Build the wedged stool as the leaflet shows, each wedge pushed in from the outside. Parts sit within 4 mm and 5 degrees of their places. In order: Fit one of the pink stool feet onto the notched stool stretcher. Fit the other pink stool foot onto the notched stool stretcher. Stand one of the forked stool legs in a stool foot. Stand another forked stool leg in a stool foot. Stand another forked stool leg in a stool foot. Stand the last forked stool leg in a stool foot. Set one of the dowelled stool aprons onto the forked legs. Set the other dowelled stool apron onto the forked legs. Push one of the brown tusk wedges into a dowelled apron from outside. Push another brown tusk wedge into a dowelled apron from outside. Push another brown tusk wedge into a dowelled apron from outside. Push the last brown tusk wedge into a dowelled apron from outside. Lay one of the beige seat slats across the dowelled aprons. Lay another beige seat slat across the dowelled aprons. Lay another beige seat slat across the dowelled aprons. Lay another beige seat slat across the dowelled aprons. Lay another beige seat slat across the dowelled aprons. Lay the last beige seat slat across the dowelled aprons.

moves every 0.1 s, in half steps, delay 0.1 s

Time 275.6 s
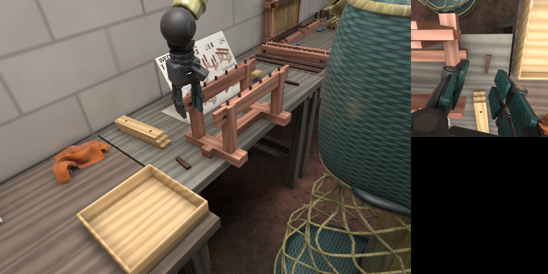C536 R478605428498600505416501446043e536487510

R487630488496490499500e433568480
R488628489496490499500e435570479
R490618489496490499500e443568479
R492604492498492499500e451562481
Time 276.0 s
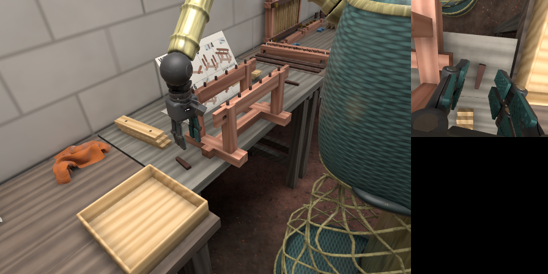C536 R475632426500600502421501439043e522502505

R493574494e466546487
R497544497499498502500
R500518500
hold
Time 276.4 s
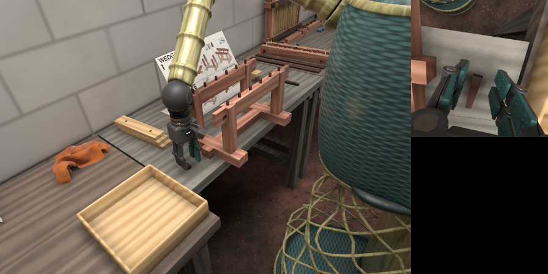C536 R473646425500600501422500437043e517509503

hold
hold
R501508498
R501518498
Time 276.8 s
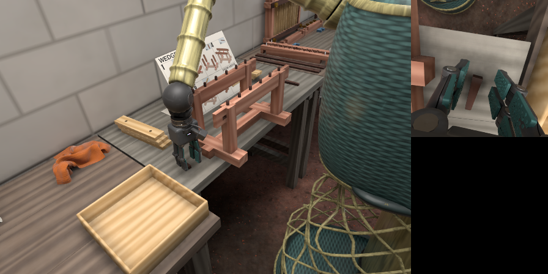C536 R474647425499600501422500437043e516509502

R501530498499498498500
R502534499
R502528501500500500500
R500516500
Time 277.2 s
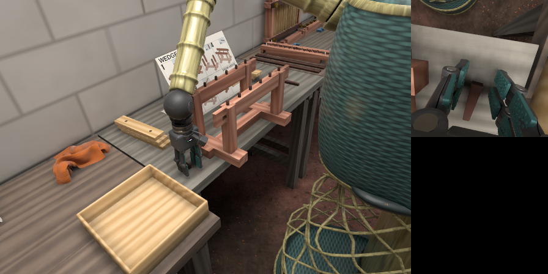C536 R474654425500600501423501436043e514513501

R501508498
hold
hold
R500498500500500500460
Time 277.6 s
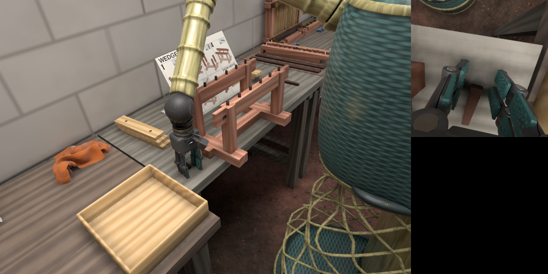C536 R474654425500600501423501436043e514513500

R500498500500500500460
R500500500500500500460
R500500500500500500471
hold
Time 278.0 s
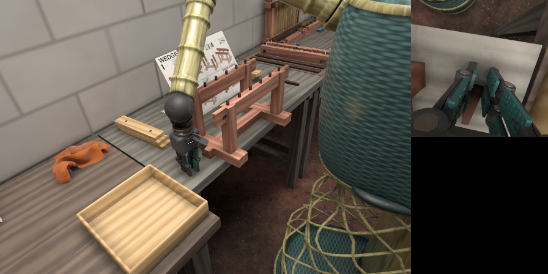C536 R474654425500600501423501436018e514513501

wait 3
R500494500
R500484500
R502464499e513482512
R507442498e522470518
R514418495e534452519
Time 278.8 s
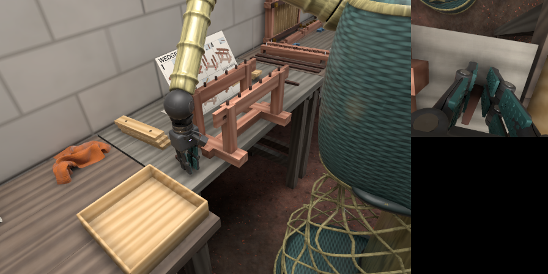C536 R474649425500600501423500436018e517509503

R522400493500498500500e544442520
R527386491e552436524
R529382491e554438522
R531382492501498498500e556440523
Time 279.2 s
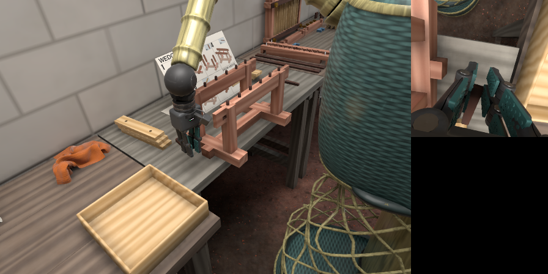C536 R479626423499600501423500436018e527495508

R534382490e558444521
R538388489501496498500e557448519
R545396487e556452517
R563420481501496498500e551456511
